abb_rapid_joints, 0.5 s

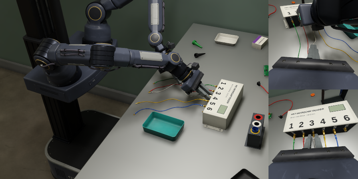R joints 0 72 34 70 64 -42 89, 731 -2 38, 76 6 -65, 1 -100 -8, 12. L joints 16 54 31 111 19 -29 115, 578 38 43, 71 -40 -58, -49 -87 1, 0. Torso joints 468. Camera 1184 -1252 1179, -43 64 -63, 87 48 -10
T_ROB_R: MoveAbsJ [0.2,72.4,34.2,69.8,63.8,-42.1,88.7], vmax, fine, tool0;
T_ROB_R: g_MoveTo 12.1;
T_ROB_L: MoveAbsJ [15.6,53.6,30.7,111.4,19.2,-29.3,114.9], vmax, fine, tool0;
T_ROB_L: g_MoveTo 0.0;
Set_torso [467.7];

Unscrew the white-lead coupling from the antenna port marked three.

T_ROB_R: MoveAbsJ [0.8,73.2,33.6,69.9,61.7,-41.0,90.3], vmax, fine, tool0;
T_ROB_R: g_MoveTo 11.5;
T_ROB_L: MoveAbsJ [15.6,53.6,30.7,111.4,19.2,-29.3,114.8], vmax, fine, tool0;
